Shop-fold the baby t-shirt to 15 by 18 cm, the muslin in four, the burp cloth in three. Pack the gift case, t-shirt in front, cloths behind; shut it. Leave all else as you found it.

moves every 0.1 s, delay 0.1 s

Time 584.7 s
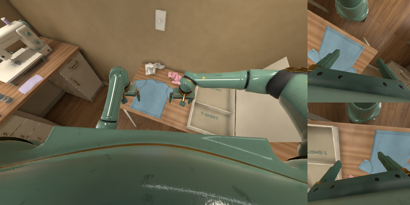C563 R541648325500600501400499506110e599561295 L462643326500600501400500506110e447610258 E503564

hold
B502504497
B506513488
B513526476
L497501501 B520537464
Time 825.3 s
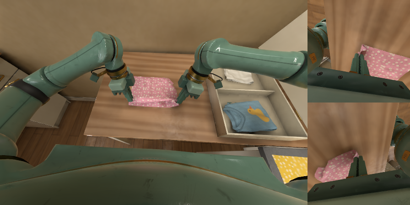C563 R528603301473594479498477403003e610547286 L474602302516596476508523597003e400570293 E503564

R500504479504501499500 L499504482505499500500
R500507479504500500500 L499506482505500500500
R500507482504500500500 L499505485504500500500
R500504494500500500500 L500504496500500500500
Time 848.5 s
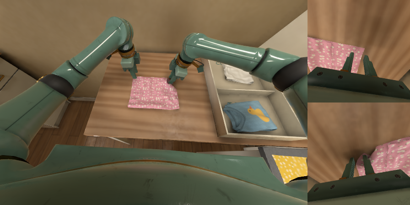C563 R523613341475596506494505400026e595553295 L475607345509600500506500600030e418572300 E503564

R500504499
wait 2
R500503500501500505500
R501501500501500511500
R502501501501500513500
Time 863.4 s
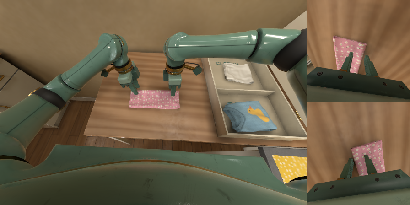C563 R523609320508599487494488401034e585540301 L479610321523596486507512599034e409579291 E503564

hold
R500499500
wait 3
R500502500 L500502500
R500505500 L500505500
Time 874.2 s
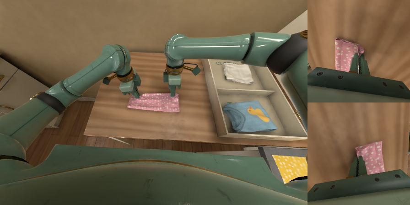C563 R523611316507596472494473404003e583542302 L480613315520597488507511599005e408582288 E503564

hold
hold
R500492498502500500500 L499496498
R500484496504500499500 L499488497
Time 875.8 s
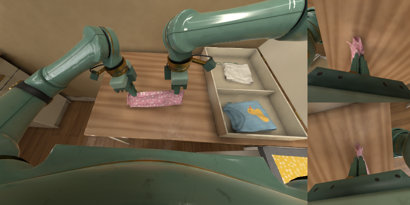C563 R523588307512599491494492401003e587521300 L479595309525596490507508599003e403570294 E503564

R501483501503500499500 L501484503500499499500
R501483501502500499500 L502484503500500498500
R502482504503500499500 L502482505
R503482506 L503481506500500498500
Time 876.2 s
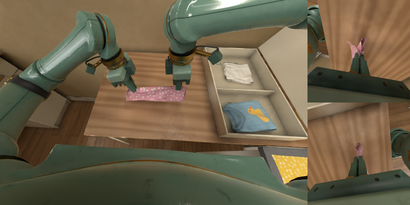C563 R524581308514599495494495400003e587515299 L480588310527596490507508599003e403566296 E503564

R503481507502500499500 L503481507
R503481507503500499500 L503481507500500498500
R503481508503500498500 L503481507500500498500
R503482507502500499500 L503482506
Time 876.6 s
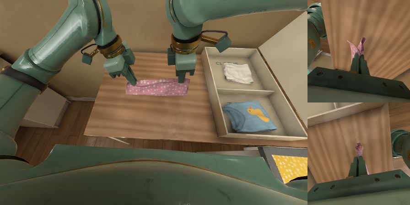C563 R525573311515599498494499400003e587510297 L481580313530595490507508599003e404561299 E503564

R502488504 L502488504500500499500
R501495501501500500500
hold
L499500500
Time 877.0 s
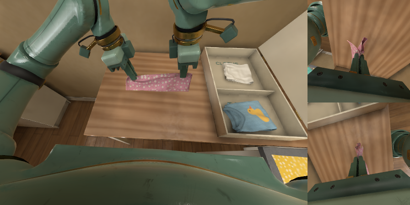C563 R526570312516599499494500400003e587508296 L482577314530595490507508599003e404558300 E503564

hold
hold
hold
hold
hold
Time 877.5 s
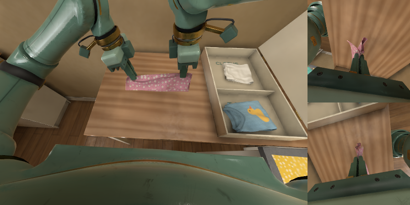C563 R525570312516599499494500400003e587507296 L482577314530595490507508599003e404558300 E503564

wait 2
B500499500
B500491496
B501476491
B502461485
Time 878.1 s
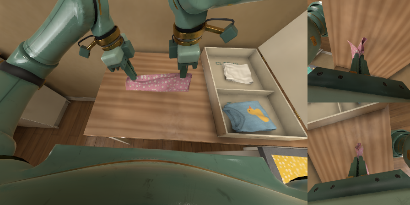C563 R526570312516599499494500400003e591507296 L482577314531595490507508599003e408559301 E503564

B502453482
B502453482
B501458485
B501472489
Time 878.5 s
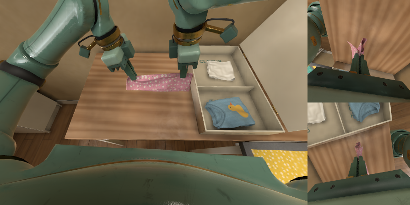C563 R525570312515599499494500400003e589508296 L482577314530595490507508599003e406558301 E503564

hold
hold
hold
hold
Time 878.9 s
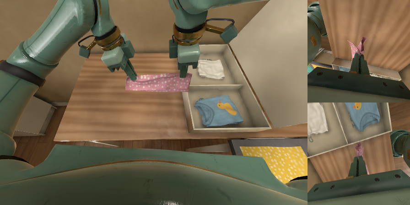C563 R525570312515599499494500400003e587508296 L482577314530595490507508599003e404558300 E503564

hold
hold
hold
hold
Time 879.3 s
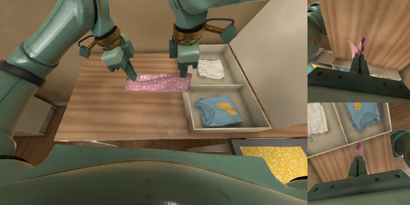C563 R525570312516599499494500400003e587508296 L482577314530595490507508599003e404558300 E503564

hold
R507500512501494502500 L507500503500494501500
R513500525502488504500 L514500508500488501500
R517501531502486505500 L518499510501486502500
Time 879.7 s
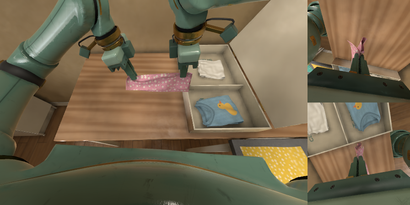C563 R527570316514599501500501400003e591511296 L484577316530595491502509600003e407558302 E503564

R516501531503486504500 L518499509501486501500
R514500530504486503500 L518499509501485501500
R513500530504486503500 L518500509501486500500
R514500530503485503500 L519500509501486500500
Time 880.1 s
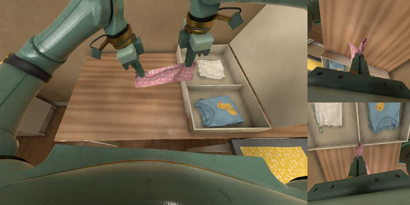C563 R534571328508600506520505402003e596518295 L491577320529596498481508598003e413556305 E503564

R514500530503485502500 L519499509501486500500e517500506
R512499529504486502500 L519499508501485499500
R511499528504486502500 L520499508501485499500
R511499528504485502500 L521500508501486499500
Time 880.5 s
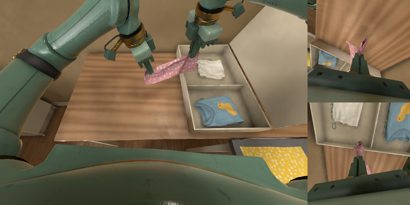C563 R539570341502599511539509409003e598525295 L499577323530595505461507592003e420555308 E503564

R511500527504485501500 L521499509501486499500
R511500525504486501500 L522499508501486498500
R510500524504486501500 L522499507501486497500
R509499524504486501500 L522500506501486498500
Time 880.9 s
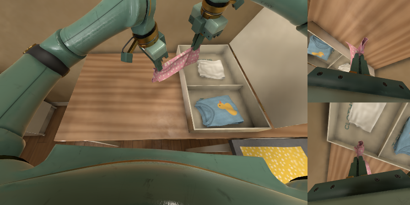C563 R544571352498599516557514419003e598530296 L508577327530595512444507582003e427553310 E503564

R508500523504487501500 L521499506500487498500e520500503
R505499515503491500500 L514499504500491498500
hold
hold
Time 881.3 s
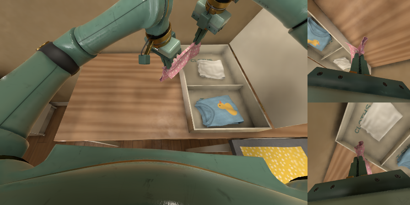C563 R547571360495598519569517430003e597533296 L515577329530594516432509573003e432553310 E503564

hold
hold
hold
R500500499
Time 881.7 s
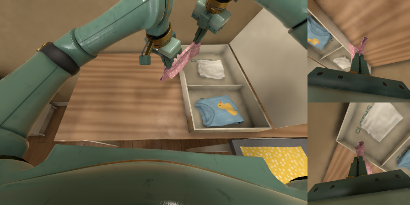C563 R547570360495598519569517430003e597533297 L515577329530594516432509573003e433553310 E503564

hold
hold
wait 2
R504499507502494500500 L510499502500494499500
R507499515503489500500 L520499504501489498500
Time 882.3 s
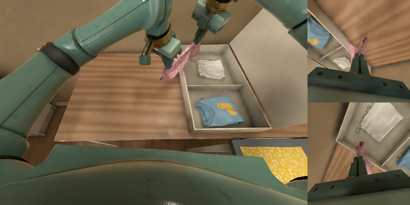C563 R547570361494598520571518432003e597533297 L516577330530594517430510571003e434553311 E503564

R509500520504486501500 L526500505501486498500
R508500520505486500500 L525499506501486497500
R507499518505486500500 L524499505501486496500
R506499516505486499500 L525499504501486496500
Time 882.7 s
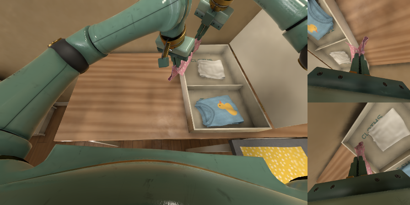C563 R551571369490597523583521448003e595536297 L527577332530592524418512556003e443551311 E503564

R507499514505486499500 L526499504501486496500
R507499513505486499500 L526499504501486496500
R507499512505486499500 L527499504501486495500e525501496
R506499511505487499500 L526499503501487495500e525502495
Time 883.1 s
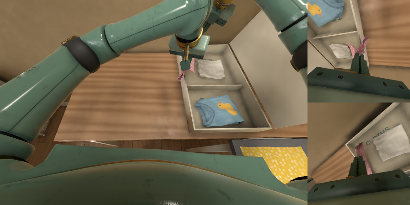C563 R553571375486595527592523467003e594538298 L537577334529591530409516539003e453550310 E503564

R506500509505487499500 L527499502501486494500
R506499508505486499500 L527498502501486494500
R506499506506486498500 L527499501501487494500
R505499504506486498500 L527499501501487494500
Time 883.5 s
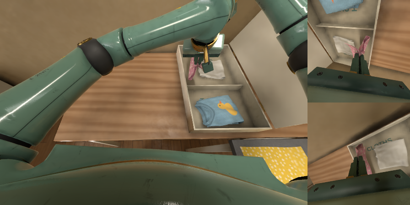C563 R556571378482594531597523488003e594540298 L549577335530588536405523521003e464549308 E503564

R505499503506487498500 L528499501501487494500
R505499502505488498500 L526499500501487494500
R504499501503492499500 L516499500501492496500
L506499500
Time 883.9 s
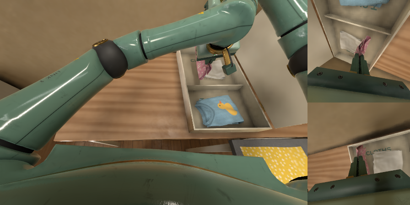C563 R558571379480592534598520504003e595541297 L558577336529586542405529506003e471548305 E503564

L500499500
hold
hold
hold
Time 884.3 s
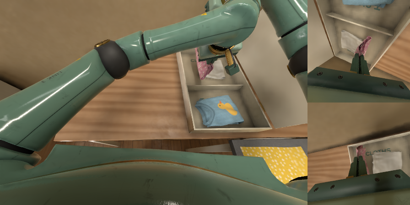C563 R558571379479592534598520505003e596542297 L559577336530586542405530506003e473548304 E503564

L500499499
hold
hold
hold
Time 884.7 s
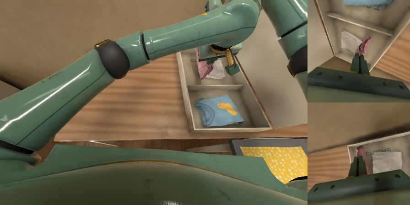C563 R558570379479592534598520505003e596542297 L559577336530586542405530506003e473548304 E503564

hold
hold
hold
hold
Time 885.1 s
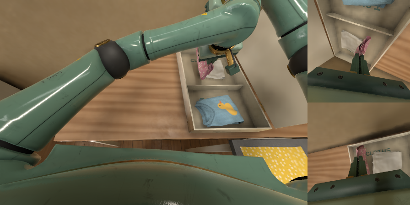C563 R558570379479592534598520505003e596542297 L559577336530586542405530506003e473548304 E503564

hold
hold
hold
hold
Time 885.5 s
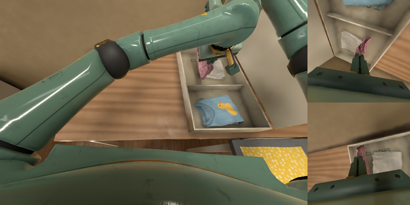C563 R558570379479592534598520505003e596542297 L559577336530586542405530506003e473548304 E503564

R500506500 L502506500
R501514500 L504513500
R502518500 L504518500
R502517499 L504517500
R502516499 L504517500
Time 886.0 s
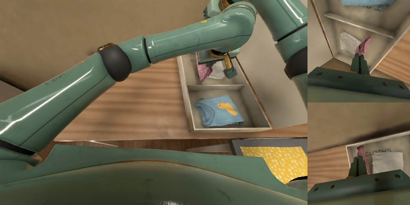C563 R559576380479592533598520505003e596545296 L560582336530586542405530506003e474551303 E503564

R501517499 L504517500
R501518500 L503518500
R500520500 L502519499
R500519499 L501519499
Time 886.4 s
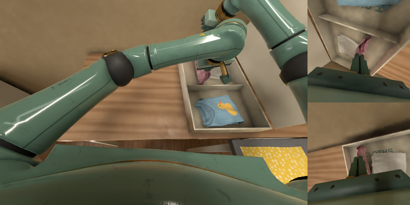C563 R559583380479592533598520505003e596548295 L561589336530586542405530506003e475554302 E503564

R499519499 L500519499
R494516499501500499500 L496516500
R488514499500500498500 L491512499
R484512499500500498500 L488510499
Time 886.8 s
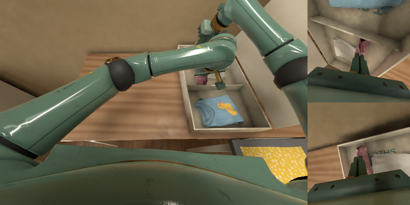C563 R559591380480592534598520505003e596552294 L561597336530586542405530506003e474558300 E503564

R484512499500500498500 L488510499
R485514499501500497500 L488511499499499501500
R485515499501500497500 L487511499500499502500
R485515499500501498500 L486510499500499503500
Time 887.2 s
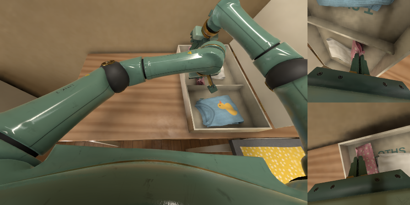C563 R551597380484593534599516505003e591556296 L556602336529586542405530505003e469562302 E503564

R485514499500501498500 L487511500
R488514499500500497500 L490510500499499502500
R491512499500500497500 L492508499500499503500
R493511499500500498500 L493507499500499503500
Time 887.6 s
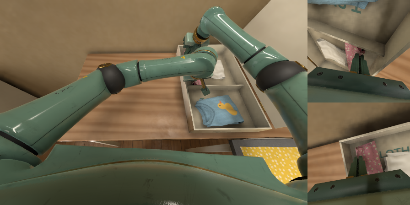C563 R546603379487593534599513504003e587558297 L551606336526587542404526504003e466564302 E503564

R493510499501500498500 L493506499
R495506500 L496504500500500501500
L498501500500500501500
hold
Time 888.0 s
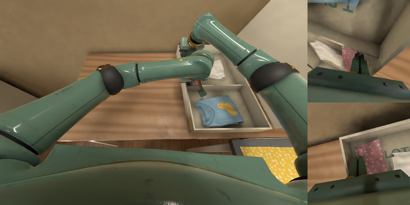C563 R544607379489593534599510504003e585559297 L549609336524588542403524504003e465565302 E503564

hold
R500499499
R500499499500500500514 L500499499500500500514
R500500499500500501505 L500499499500500501504
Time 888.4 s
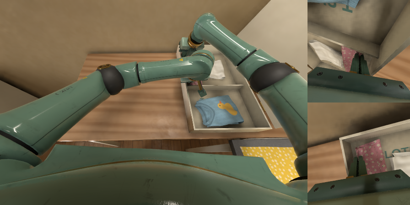C563 R544607379489593534599510504012e585559297 L549609336523588542403524504009e465565302 E503564

L500499499500499502500
R501499500500500502504 L500499500500499503500
R501499500500500503509 L499498500500499504511
R501499499 L499498499500499503500
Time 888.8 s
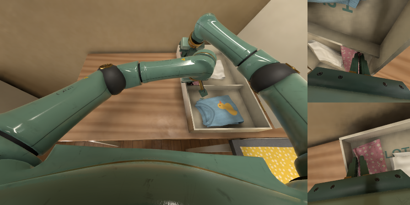C563 R544607380486593534599513503014e586559297 L549608336519589542402520503016e467564301 E503564

R500499499500499502500 L499498499500499503500
R500497499500499502500 L499497500500499503500
R500495499500500503500 L498496500500499504504e505492501
R500494499500500503500 L498495499500500504500
